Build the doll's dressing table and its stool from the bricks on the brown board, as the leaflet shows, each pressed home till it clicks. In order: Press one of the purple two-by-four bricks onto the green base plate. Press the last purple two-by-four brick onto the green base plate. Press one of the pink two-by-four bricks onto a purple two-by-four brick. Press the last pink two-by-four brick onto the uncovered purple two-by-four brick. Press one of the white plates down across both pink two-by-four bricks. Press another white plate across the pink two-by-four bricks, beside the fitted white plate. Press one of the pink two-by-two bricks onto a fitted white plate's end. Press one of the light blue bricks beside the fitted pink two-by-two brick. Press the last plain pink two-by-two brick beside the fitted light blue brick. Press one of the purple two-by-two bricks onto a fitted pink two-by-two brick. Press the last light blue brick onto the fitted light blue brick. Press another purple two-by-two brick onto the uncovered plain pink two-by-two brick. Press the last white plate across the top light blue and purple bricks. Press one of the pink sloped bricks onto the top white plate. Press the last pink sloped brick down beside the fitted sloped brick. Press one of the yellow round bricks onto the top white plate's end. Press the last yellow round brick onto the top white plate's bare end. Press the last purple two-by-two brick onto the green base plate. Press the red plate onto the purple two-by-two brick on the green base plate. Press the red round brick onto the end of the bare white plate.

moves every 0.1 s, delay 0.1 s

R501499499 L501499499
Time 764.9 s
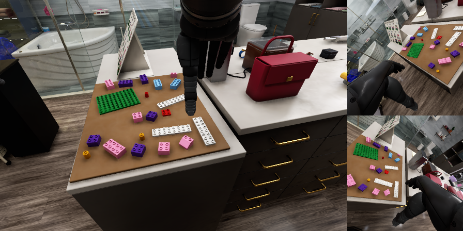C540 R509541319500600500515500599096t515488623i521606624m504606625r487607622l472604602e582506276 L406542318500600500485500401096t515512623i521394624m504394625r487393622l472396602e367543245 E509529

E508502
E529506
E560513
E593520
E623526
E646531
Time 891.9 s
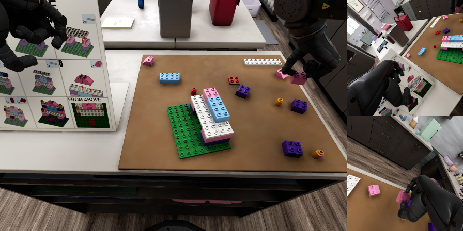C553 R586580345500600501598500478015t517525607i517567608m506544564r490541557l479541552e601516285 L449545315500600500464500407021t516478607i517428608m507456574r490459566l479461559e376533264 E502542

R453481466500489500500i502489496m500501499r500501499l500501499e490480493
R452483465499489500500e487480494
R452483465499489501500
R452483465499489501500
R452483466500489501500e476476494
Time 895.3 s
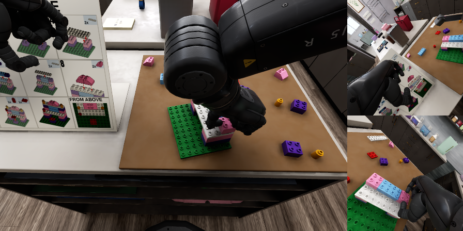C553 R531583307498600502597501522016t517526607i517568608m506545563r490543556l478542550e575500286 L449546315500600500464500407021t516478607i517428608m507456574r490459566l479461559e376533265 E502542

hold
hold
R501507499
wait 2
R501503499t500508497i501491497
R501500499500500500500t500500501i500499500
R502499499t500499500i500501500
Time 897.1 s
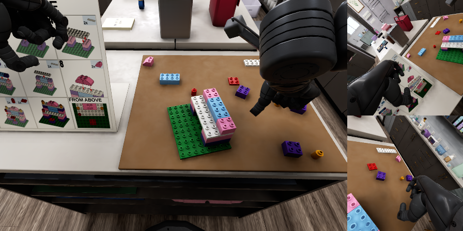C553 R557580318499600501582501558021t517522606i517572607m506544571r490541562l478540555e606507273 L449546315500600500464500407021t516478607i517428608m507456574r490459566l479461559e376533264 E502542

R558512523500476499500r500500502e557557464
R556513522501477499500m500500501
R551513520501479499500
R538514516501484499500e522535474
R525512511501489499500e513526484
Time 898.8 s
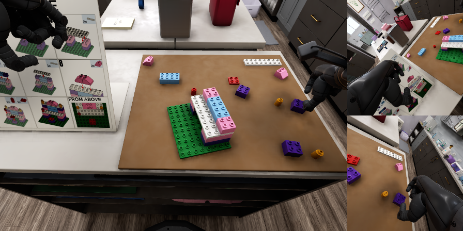C553 R590589332500600500546500589021t517522606i517572607m506544574r490541566l478540559e634536253 L449545315500600500464500407021t516478607i517428608m507456574r490459566l479461559e376533264 E502542

R499503499
R499508498
R499513498
R500513499
R500510499t500503500i500498500m500500499r500500499
R500505499t500502500i500499500m500499500r500499500
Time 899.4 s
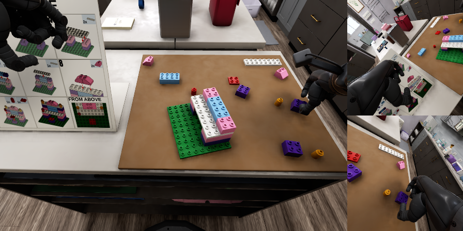C553 R589594332500600500546500589021t517522606i517572607m506544574r490541566l478540559e634538253 L449545315500600500464500407021t516478607i517428608m507456574r490459566l479461559e376533264 E502542

Rt500504499i500497499m500500499r500500499
Rt499500500i500500501m500500501r500500501
Rt500501500i500498500
Rt500503501i500496501
Rt501504500i501495500
Rt501504500i501495500
Rt500502499i500498499m500500499r500500499
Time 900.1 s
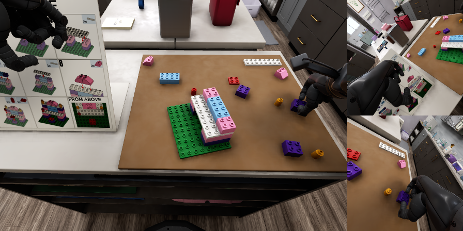C553 R589595332500600500546500589015t517525607i517568608m506544575r490540566l478540559e634538253 L449545315500600500464500407021t516478607i517428608m507456574r490459566l479461559e376533264 E502542

Rt501506497i501494497m500500497r500500497l501500498
Rt501510496i502490495
Rt501511496i502489495m500500497r500500497l501500497
Rt501512496i502488495m500500497r500500497
Rm500500497l500500498
Rm500500497r500500497l500500498
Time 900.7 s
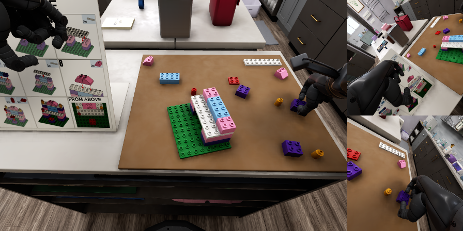C553 R589595332500600500546500589015t517525607i518567608m506544571r491540563l479540556e634538253 L449545315500600500464500407021t516478607i517428608m507456574r490459566l479461559e376533264 E502542

Rm500500497l500500498
Rm500500497r500500497l500501498
hold
R499494499m500500497r499501497l500501498
R497485499500499500500
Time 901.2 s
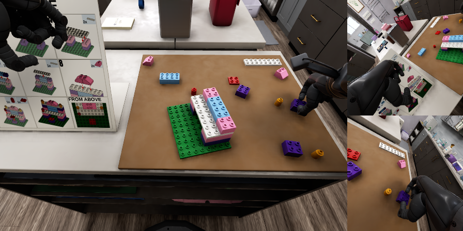C553 R589595332500600500546500589015t517525607i518567608m506544566r491540559l479540553e634538253 L449545315500600500464500407021t516478607i517428608m507456574r490459566l479461559e376533264 E502542

R488474499501496500500
R473468499500491500500m500501498r500501499l500501499
R458469498500487500500
R448475499500484500500e484475521
R444480498500483500500t500513495r500502499
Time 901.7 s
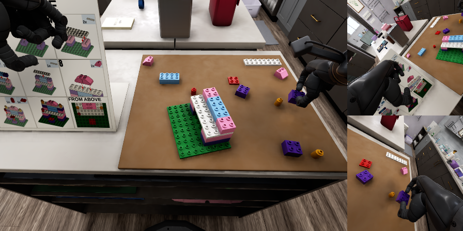C553 R581585332500600500537500593015t517525607i518567608m506545563r490542556l478542551e631533256 L449545315500600500464500407021t516478607i517428608m507456574r490459566l479461559e375533264 E502542

R443482498500482500500
R443483498500482500500
R442483499500481500500e475478525
R442483498500481501500
R443483498500482501500
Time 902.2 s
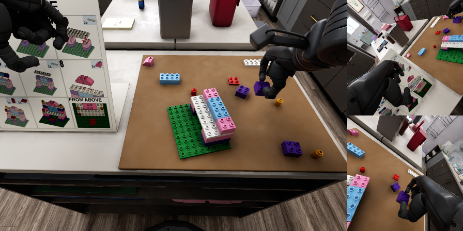C553 R554577331501600500508500600015t517525607i518567608m506545562r490543556l478542551e621523268 L449546315500600500464500407021t516478607i517428608m507456574r490459566l479461559e376533264 E502542

R445486498500483501500
R447492499500483500500e471488524
R457500499500486500500e475492520
R473509499500491501500
R489511499501496501500
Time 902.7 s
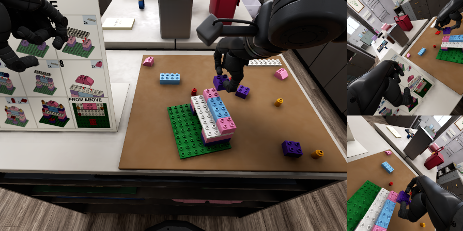C553 R528572331501600500480500598015t517525607i518567608m506545562r490543556l478542551e607516279 L449546315500600500464500407021t516478607i517428608m507456574r490459566l479461559e376533264 E502542

hold
hold
R501499499
hold
hold
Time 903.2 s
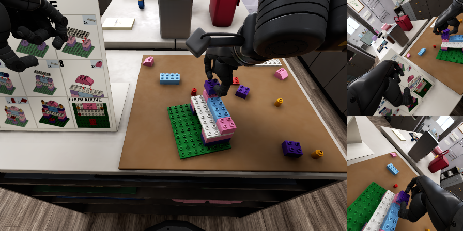C553 R525575331500600501476500597015t517525607i518567608m506545562r490543556l478542551e606517281 L449546315500600500464500407021t516478607i517428608m507456574r490459566l479461559e376533264 E502542

hold
hold
R502499499
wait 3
R501501499498500500500
R501504499497501501500
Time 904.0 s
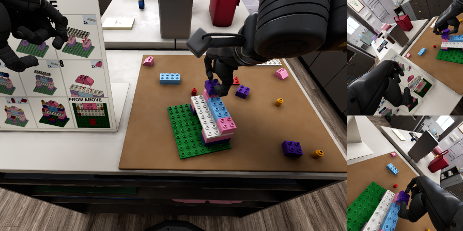C553 R525575331500600501477500597015t517525607i518567608m506545562r490543556l478542551e606517281 L449546315500600500464500407021t516478607i517428608m507456574r490459566l479461559e376533264 E502542

R500505499
R500505499t502515493i502486493
R500505499t502517492i502485492
R501507498
R501509498i503484492
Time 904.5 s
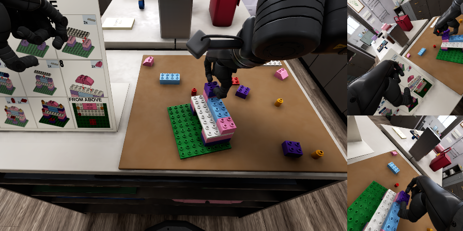C553 R525577331500600498477502597015t517525607i517567608m506545562r490543556l478542551e606518282 L449546315500600500464500407021t516478607i517428608m507456574r490459566l479461559e376533264 E502542

R501511499
hold
hold
R501506499
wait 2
R501503499t501509497i502491497
R501500498t500500501i500499500
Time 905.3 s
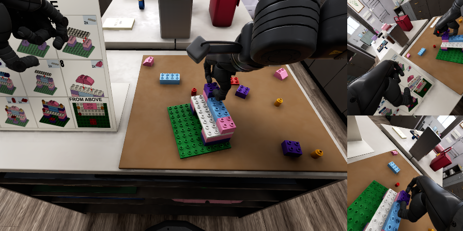C553 R525579331499600499477501597016t517525606i517568607m506545562r490543556l478542551e606519283 L449546315500600500464500407021t516478607i517428608m507456574r490459566l479461559e376534265 E502542

R501499498t500499500i500501500
R500496499500500500500t499498500i499502500
R497487502500501500500t500497500i500503500
R493477508501502500500t500497500i500503500
R481479521501505500500t500498500m500499505r500498504l501498502e475486511
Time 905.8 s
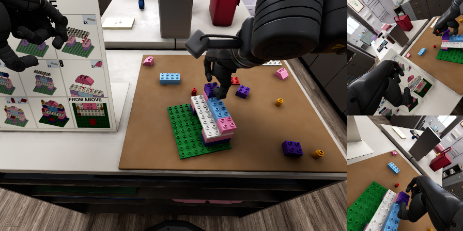C553 R524576331499600498478502598019t517523606i517570608m506545562r490543556l478542551e606518282 L449545315500600500464500407021t516478607i517428608m507456574r490459566l479461559e376533264 E502542

R470490533501508500500m500499506l500499503e459489522
R462502542500509500500m500500506r500498507l501498506e448494529
R462508544501510499500m500500506r500500504l500499504e446502530
R463513542501510500500m500500506r500500502e447508528
R465518539501509500500r500500502l500500502
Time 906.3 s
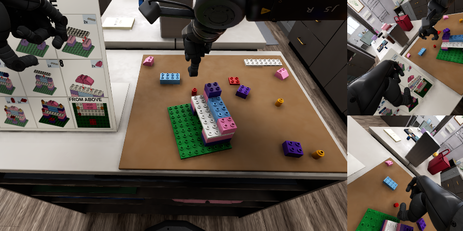C553 R510574348500600498491502600021t517522606i517571607m506544571r490541562l479539557e588514291 L449546315500600500464500407021t516478607i517428608m507456574r490459566l479461559e376533264 E502542

R471526533501508500500
R478532526501506500500r500500502
R488531515502504500500r500500502l500500501
R495525506l500500501
R500514500r500499501
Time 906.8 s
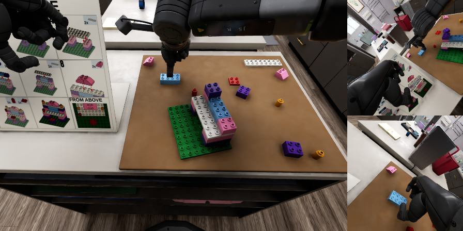C553 R498587361500600499501501600021t517522606i517571607m506544574r490541565l478539559e569522301 L449546315500600500464500407021t516478607i517428608m507456574r490459566l479461559e376533264 E502542

hold
hold
hold
R501504500
R502508500
R502512500500499500500
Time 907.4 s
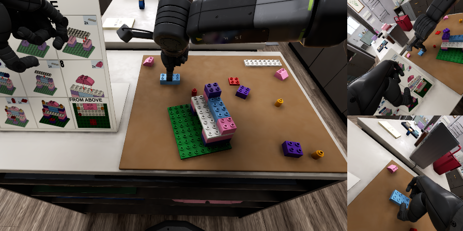C553 R498590361500600500502500600021t517522606i517571607m506544574r490540566l478539559e568524302 L449546315500600500464500407021t516478607i517428608m507456574r490459566l479461559e376533264 E502542

R502512499
R501509499t500503499i500497499
R501505499t500502500i500499500
R501501499t500503499i500498499
Rt500500501i500501501
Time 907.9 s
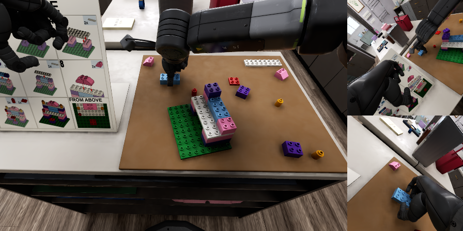C553 R498596361500600500501500600018t517523606i517570607m506544574r490540566l478539559e568527303 L449546315500600500464500407021t516478607i517428608m507456574r490459566l479461559e376533264 E502542

R501499499
Rt500501501i500498501
Rt500505500i500495500
hold
Ri501495500
Rt501503498i501496498
Rt501507496i502492496m500500497r500500497l501500498
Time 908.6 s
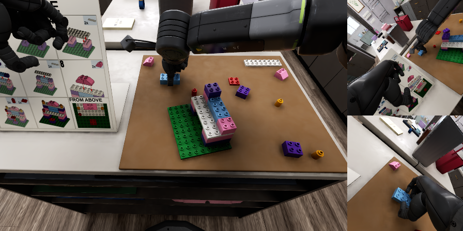C553 R498596361500600500501500600015t517526608i517567609m506544574r490540566l478539559e568527303 L449546315500600500464500407021t516478607i517428608m507456574r490459566l479461559e376533264 E502542

Rt501511495i502489494
Rm500500497r500500497l501501497
Rt500512495i501488495m500500497r500500497
Rm500500497r500500497l500500498
Rm500500497r500500497l500500498
hold
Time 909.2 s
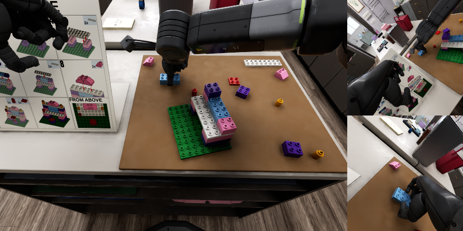C553 R498596361500600500501500600015t517525607i517567608m506544569r490540561l479540556e568527303 L449546315500600500464500407021t516478607i517428608m507456574r490459566l479461559e376533264 E502542

R502494497500502500500m500500497r500501497l500501498
R504484495500504500500
R510472487500510500500
R517462476499519500500m500501497r499501498l500501498
R523457466499528500500e504466483
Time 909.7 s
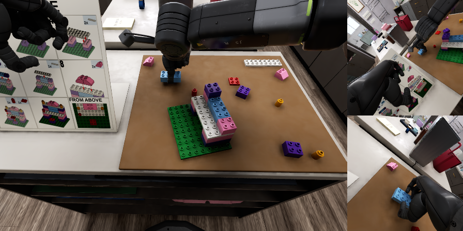C553 R499591360500600500506500600015t517525607i517567608m506544565r490541558l479541553e569524302 L449546315500600500464500407021t516478607i517428608m507456574r490459566l479461559e376533264 E502542

R526457461500533500500e501463480
R528457459500535500500r500502499
R529457458499535499500
R529457458499535500500
R529458458499535499500
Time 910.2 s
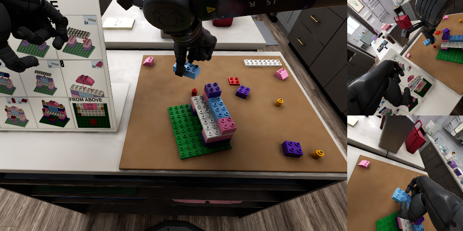C553 R511571343499600500554500584016t517525607i517567608m506545563r490543556l478542551e571508293 L449546315500600500464500407021t516478607i517428608m507456574r490459566l479461559e376533264 E502542

R528460459499535500500
R529463458499535499500e502475476
R527479461499533500500e501475474
R524505465499529500500e500483482
R517532476499521500500e500498498
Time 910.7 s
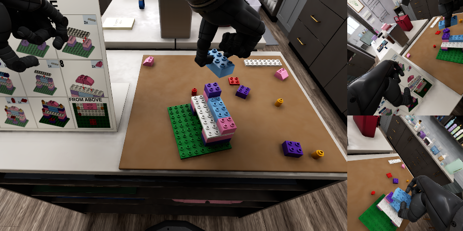C553 R524554324499600500591501542016t517525607i517567608m506545563r490543556l478542551e573495281 L449546315500600500464500407021t516478607i517428608m507456574r490459566l479461559e376533264 E502542

R510548487e498510512
R504548495499504500500e496515516
R501538498
R501523499
R501509498
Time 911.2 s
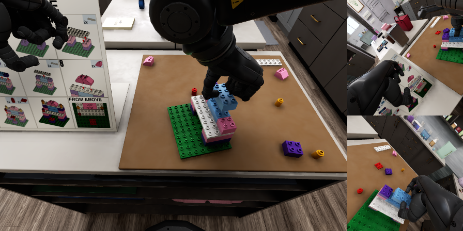C553 R529572317499600499597501524016t517525607i517567608m506545563r490543556l478542551e573498284 L449546315500600500464500407021t516478607i517428608m507456574r490459566l479461559e376533264 E502542

R501501499500500500500
R501499499
hold
hold
R500501500502500501500
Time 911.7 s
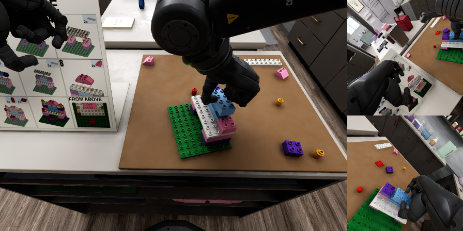C553 R529575317499600499597501524016t517525607i517567608m506545563r490543556l478542551e572499285 L449545315500600500464500407021t516478607i517428608m507456574r490459566l479461559e376533264 E502542

R500503501504500502500
R500504501
R501502501
R501502500
R501503500t501515494i503486493
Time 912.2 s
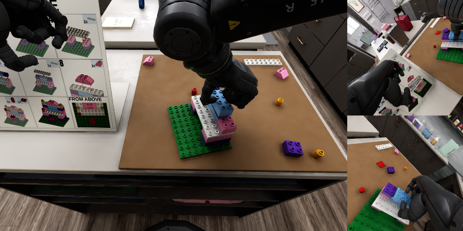C553 R528577318498600502597502524016t517525607i517567608m506545563r490543556l478542551e573499285 L449545315500600500464500407021t516478607i517428608m507456574r490459566l479461559e376533264 E502542

R501505499t502522490i504480488m500500501r500500501
R501507499t503525488i505477486
R501509500
R500512501500499500500m500500499r500500499
R501515499
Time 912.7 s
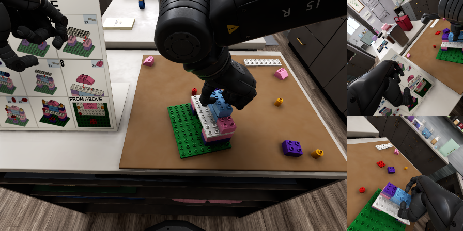C553 R528578319498600503597502524016t517525607i519567607m506545564r490543557l478542551e573500287 L449545315500600500464501407021t516478607i517428608m507456574r490459566l479461559e376533265 E502542

R501515499
R501515499
R501513499
hold
hold
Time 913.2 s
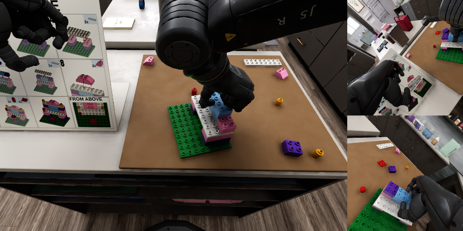C553 R528580319498600504597501524016t518525606i517568606m506545563r490543556l478542551e572501288 L449545315500600500464500407021t516478607i517428608m507456574r490459566l479461559e376533265 E502542

hold
R501505499t501514495i502487495
R501501499500500500500t499500500i500499500
R501500499t500499500i500501500
Rt500498500
R501499499t500497500i500502500
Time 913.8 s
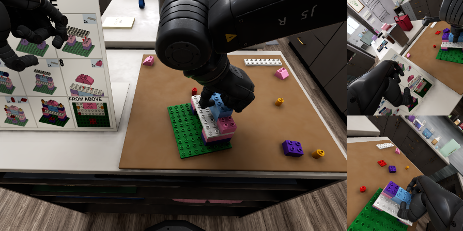C553 R528580318498600504597501524017t517525606i517568606m506545563r490543556l478542551e572501287 L449545315500600500464500407021t516478607i517428608m507456574r490459566l479461559e376533264 E502542

R501495499i500502500
R502483498t500498500
R507472496500502500500m500499504r500499502l500499501e507487487
R524474488499506500500t499500500i499501501m500498507r500498506l500500503e519487482
R541486480499511500500i499501501m500499509r500499505l500499504e532491480
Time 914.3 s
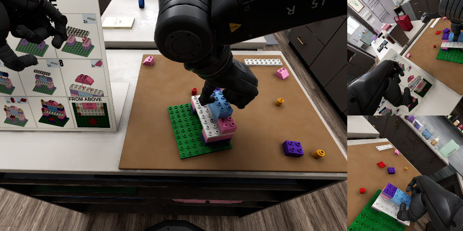C553 R529575318498600504597501524021t518521606i517570606m506545563r490543556l478542551e573499285 L449545315500600500464500407021t516478607i517428608m507456574r490459566l479461559e376533264 E502542

R553505474498514499500r500499503l501497504e540500483
R555517474499514499500i500501500m500501505r500500502l501498505e540506486
R553524474498514499500i500501500r500500502e540510488
R552525474499514499500m500500502r500500502e540513487
R550525475498514499500r500500502l500500502e539515486
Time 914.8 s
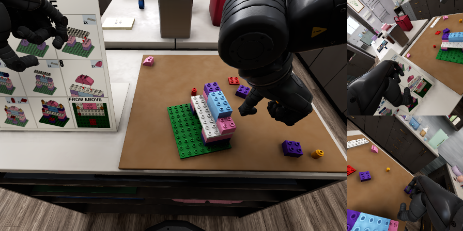C553 R551577308499600502600501504021t517521606i517572607m506544574r490541562l479539558e591499277 L449546315500600500464500407021t516478607i517428608m507456574r490459566l479461559e376533264 E502542

R547525477498513499500r500500502e537517486
R535522483499510500500r500500502e531520492
R523518488499506500500e524523499
R511511494r500499501e514516502
R504504498500501499500e505507502
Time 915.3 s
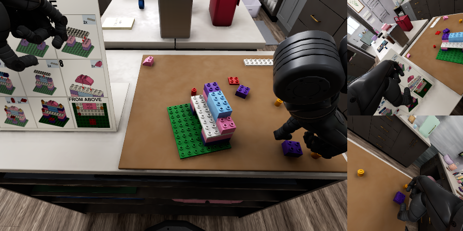C553 R570588299499600500599501485021t517522606i517572607m506544574r490541565l478539560e607508272 L449545315500600500464500407021t516478607i517428608m507456574r490459566l479461559e376533264 E502542

hold
hold
hold
hold
R500504500
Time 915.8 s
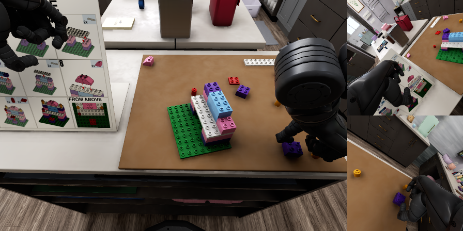C553 R571589298500600500599500485021t517522606i517572607m506544574r490540566l479539560e609509272 L449545315500600500464500407021t516478607i517428608m507456574r490459566l479461559e376533264 E502542

R500510500
R501514500
R501513499t500502500i500498500
R500509499t500503500m500500499l500500499
R500505499t500501500m499500500l501500500
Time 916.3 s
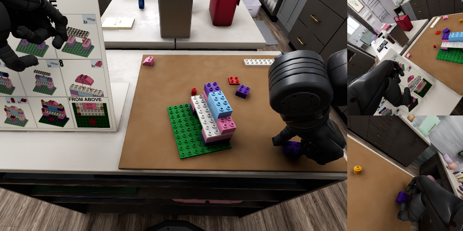C553 R571595299500600500599500484020t517522606i517571607m506544574r490540566l479539560e608511275 L449545315500600500464500407021t516478607i517428608m507456574r490459566l479461559e376533264 E502542

Rt500503499i500497499m500500499l500500499
Rt500499500i500500501m500500501l501500500
Rt500499500i500501500
Rt501503501i501496501
hold
Ri500495500
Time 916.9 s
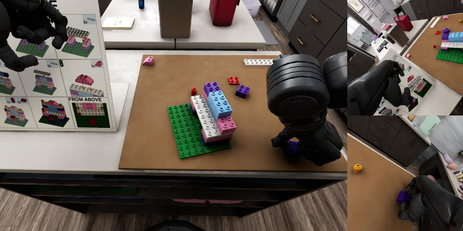C553 R571595299500600500599500485018t517524606i517569608m506544575r490540566l479539559e608512276 L449545315500600500464500407021t516478607i517428608m507456574r490459566l479461559e376533264 E502542

Rt500501499i500498499
Rt500505498i501494497m500500497r500500498l500500499
Rt501509496i502490495r500500497l500500497
Rt501511496i502489495m500500497
Rt501512496i502488495m500500497r500500497l501500497
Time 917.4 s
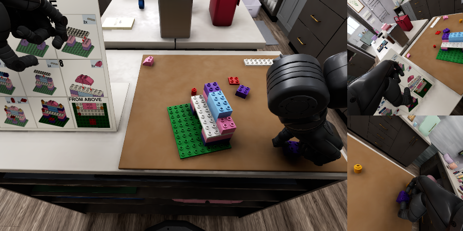C553 R571595299500600500599500485015t517525607i518567608m506544572r490540564l479539558e608512276 L449545315500600500464500407021t516478607i517428608m507456574r490459566l479461559e376533264 E502542

Rm500500497r500500497
Rt501512495m500500497l500500498
Rm500500497r500500497l500500498
R500499499
R497491500500499500500m500500497r500501497l500501498
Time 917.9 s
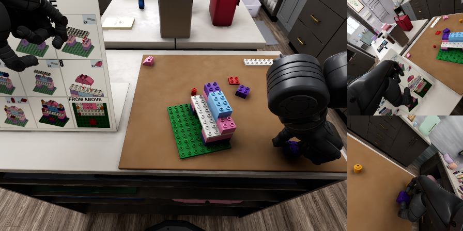C553 R571595299500600500599500485015t517525607i518567608m506544568r491540560l479539554e608512276 L449545315500600500464500407021t516478607i517428608m507456574r490459566l479461559e376533264 E502542

R492482501500498500500
R479473503500494500500m500500497l500501498
R465470505500490500500r499501499e473479506
R455469507500487500500e463477510
R450470508500486500500m500501499r499501499l500501499e460477510
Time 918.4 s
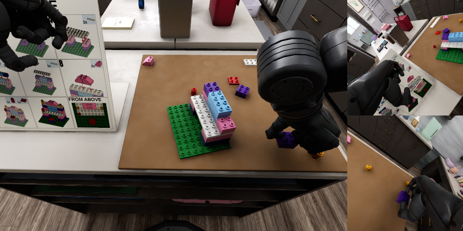C553 R562586300500600500600500494015t518525607i518567608m506544564r490541557l479540552e603507276 L449545315500600500464500407021t516478607i517428608m507456574r490459566l479461559e376533264 E502542

R449471509500486501500
R450473509500486501500
R452478508500486501500r500502499
R456484507500487500500
R469497505500491500500e473497508
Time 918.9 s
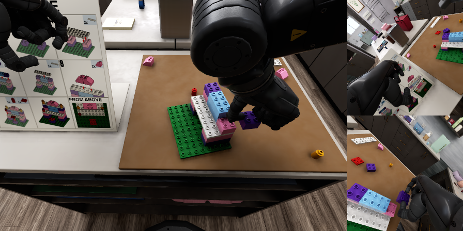C553 R538574305500600500599500517015t518525607i518567608m506545563r490542556l478541551e584499281 L449546315500600500464500407021t516478607i517428608m507456574r490459566l479461559e376533264 E502542

R483507503e483500507
R495509500501498501500
R500504499
hold
hold
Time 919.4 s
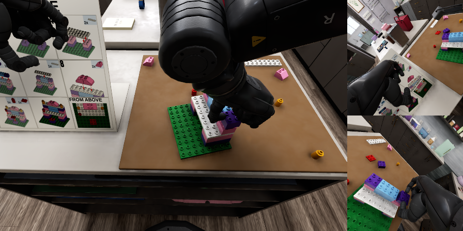C553 R531575306500600500597500523015t518525607i518567608m506545563r490543556l478541551e576498284 L449546315500600500464500407021t516478607i517428608m507456574r490459566l479461559e376533264 E502542

hold
R501501501501500501500
R501502502501500502500
R501503502501500502500
hold
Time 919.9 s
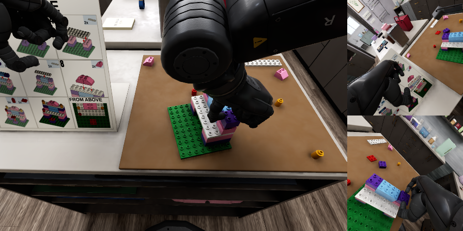C553 R531576307499600501597501523015t518525607i518567608m506545563r490543556l478541551e577499284 L449546315500600500464500407021t516478607i517428608m507456574r490459566l479461559e376533264 E502542

R501502499
R501503499t501514494i502486493
R501506499t500516493i502484492
R501506499t501517493
R501509499
